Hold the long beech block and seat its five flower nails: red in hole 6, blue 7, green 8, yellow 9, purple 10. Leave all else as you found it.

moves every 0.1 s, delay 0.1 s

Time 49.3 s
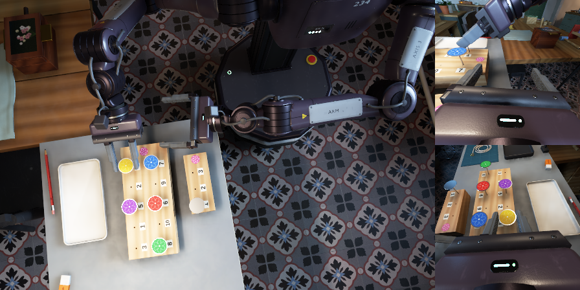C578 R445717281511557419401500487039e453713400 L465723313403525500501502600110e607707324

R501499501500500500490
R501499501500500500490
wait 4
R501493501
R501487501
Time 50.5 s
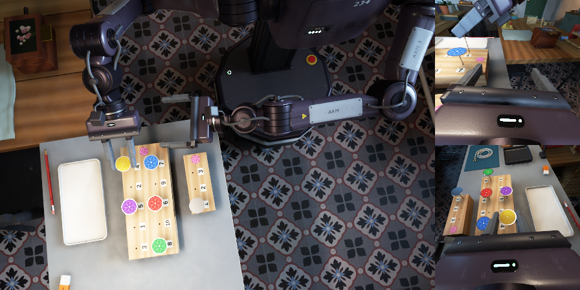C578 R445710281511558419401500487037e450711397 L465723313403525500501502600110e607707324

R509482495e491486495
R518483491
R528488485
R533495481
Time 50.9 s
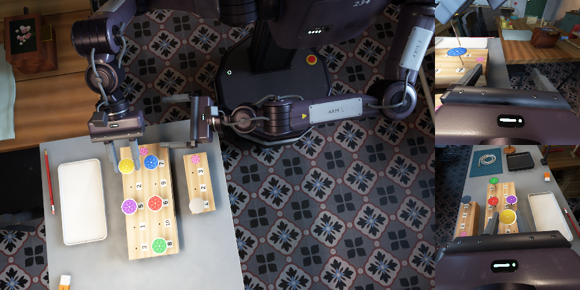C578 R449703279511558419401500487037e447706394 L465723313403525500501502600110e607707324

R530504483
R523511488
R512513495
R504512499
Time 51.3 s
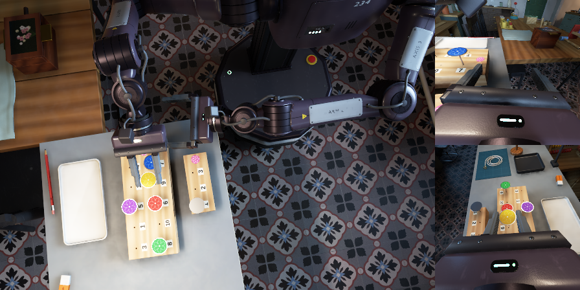C578 R462705271511558419401500487037e444703389 L465723313403525500501502600110e607707324

R501509501
R500505501
R500501501
hold
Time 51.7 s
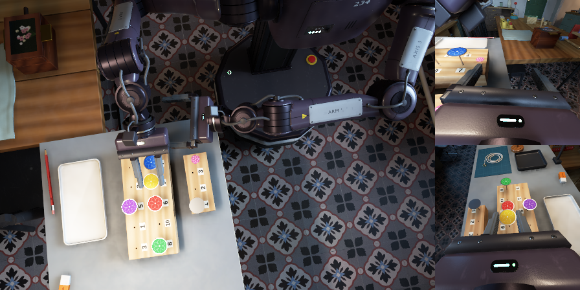C578 R462709271511557419401500487037e445705391 L465723313403525500501502600110e607707324

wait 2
R500500501
R500503501
R500505501
hold
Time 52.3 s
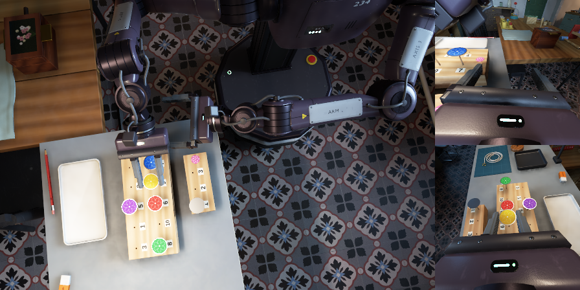C578 R462710271511558419401500487037e445705391 L465723313403525500501502600110e607707324

hold
hold
R501505501
R501510501
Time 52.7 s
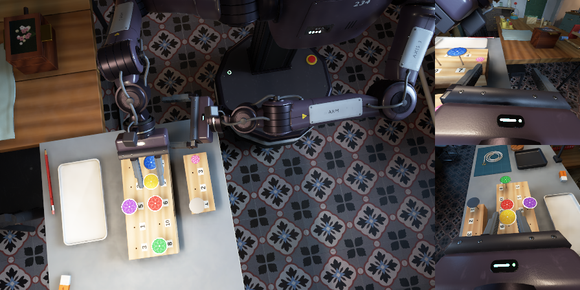C578 R462711271511557419401500487037e445705392 L465723313403525500501502600110e607707324

R501512501e506510502
R501512501e507514500
R501509501
R501506501
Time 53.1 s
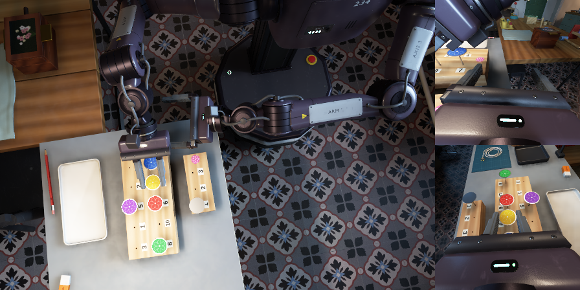C578 R462716271511557419401500487037e448709393 L465723313403525500501502600110e607707324

hold
hold
hold
R500501501501499500512
hold
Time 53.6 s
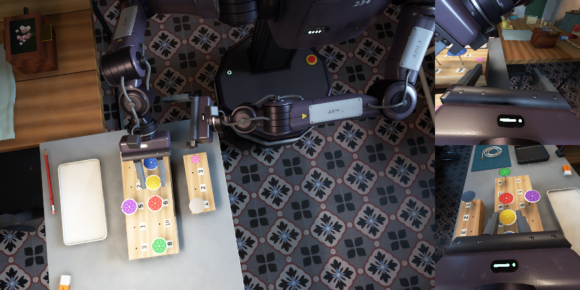C578 R462717271511557419401500487037e449710393 L465723313403525500501502600110e607707324

hold
hold
hold
R501498501
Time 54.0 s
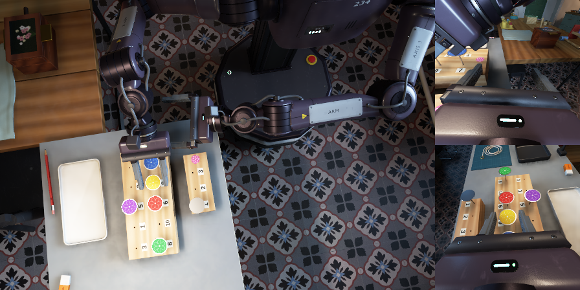C578 R462718271512558419401500486049e448710393 L465723313403525500501502600110e607707324

hold
hold
hold
R500488501
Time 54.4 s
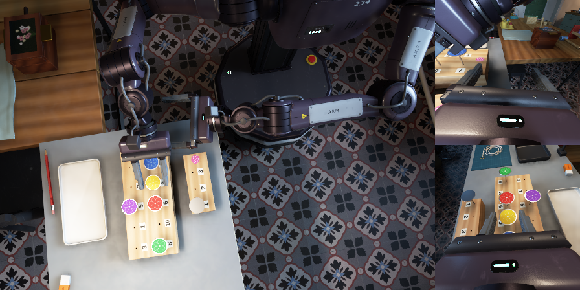C578 R462718271512558419401500486049e448710393 L465723313403525500501502600110e607707324

R499478500
R494478494
R487483486501500501500
R480490477502500501500
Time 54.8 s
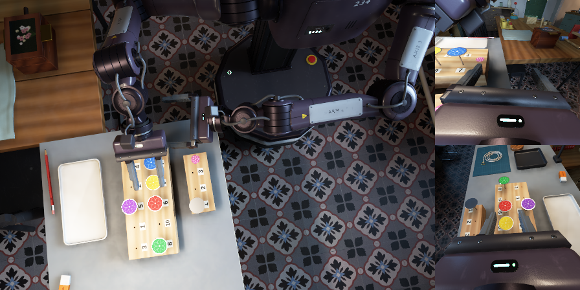C578 R460710269511558419401500486049e446707389 L465723313403525500501502600110e607707324

R475497473503500500500
R477505476503500500500
R483512483
R491517492
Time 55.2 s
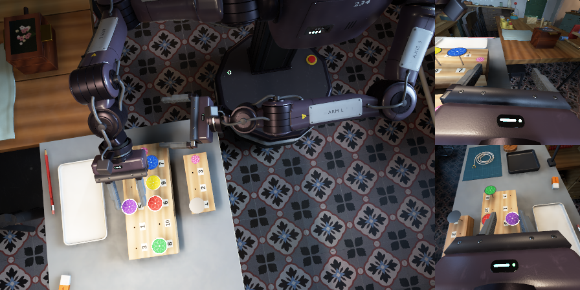C578 R450710258512561422401500486049e441699379 L465723313403525500501502600110e607707324

R498518499500501501500
R501513501
R501506501
hold
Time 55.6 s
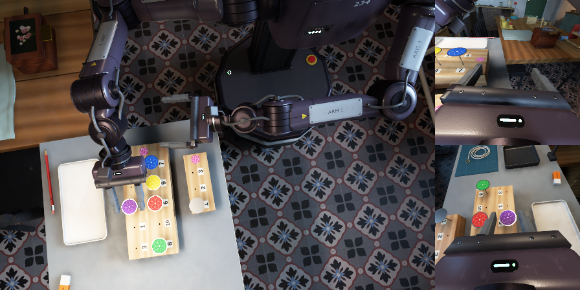C578 R449717256511562422401500486049e441699380 L465723313403525500501502600110e607707324

R500500501
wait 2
R501499501500500500460
R501499501500500500460
R501499501500500500460
hold
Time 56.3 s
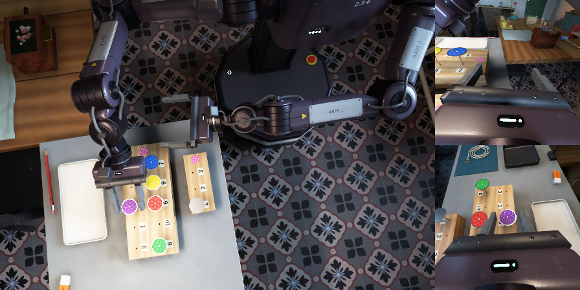C578 R449717256511562422401500486049e441700380 L465723313403525500501502600110e607707324

R501499501500500500460
R501499501500500500490
R500499501500500500490
R500499501500500500490
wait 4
R501493501
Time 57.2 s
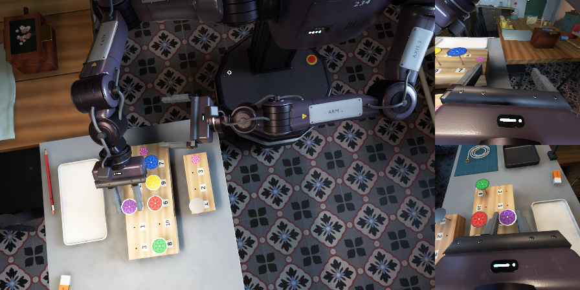C578 R449717257511562422401500486037e441700380 L465723313403525500501502600110e607707324

R501487501
R501482501
R501481501e497492494
R500481500e497492494
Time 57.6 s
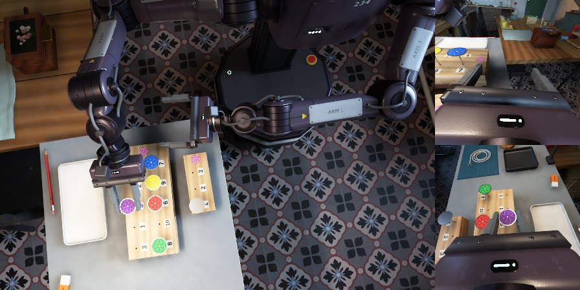C578 R449712257510562422401500486037e440699379 L465723313403525500501502600110e607707324

R502483500e497492493
R509482496e497491489
R518483491e496487486
R527488485e496483482
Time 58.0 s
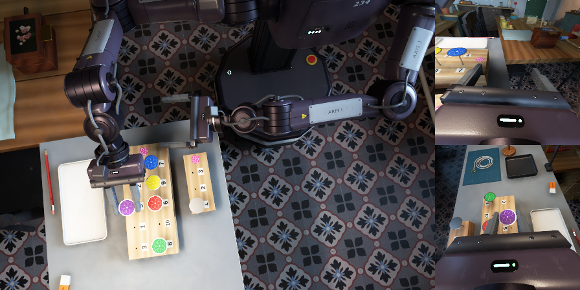C578 R451704255511562422401500487037e439695375 L465723313403525500501502600110e607707324

R533495481e496482483
R530504483
R523512488
R512513494
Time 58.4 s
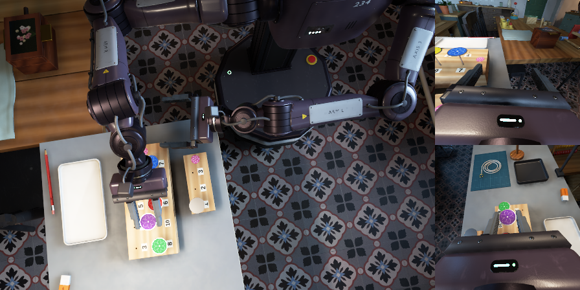C578 R464704247510562422401500487037e438688368 L465723313403525500501502600110e607707324

R504511499 L501505501
R501508502
R500504502
R500501501
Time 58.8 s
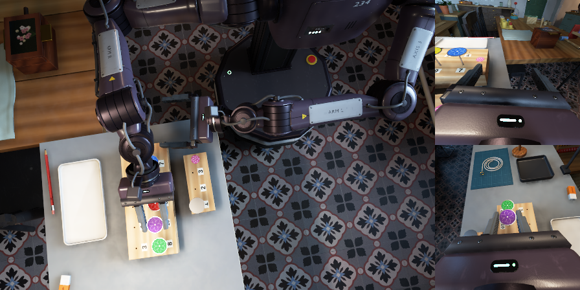C578 R466709246511562422401500487037e438688368 L465723313403525500501502600110e607707324

hold
hold
R501500501
R501501501
R501503501
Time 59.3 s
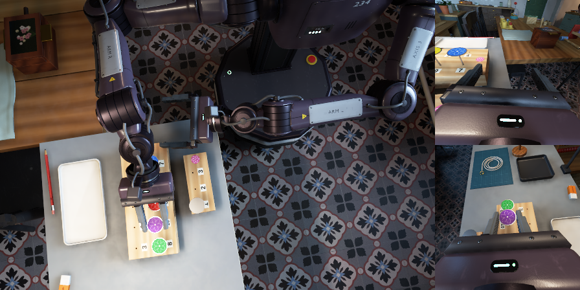C578 R466709246511562422401500486037e438688368 L465723313403525500501502600110e607707324

R500504501
R500503501
R501501501500500499500
R501499501
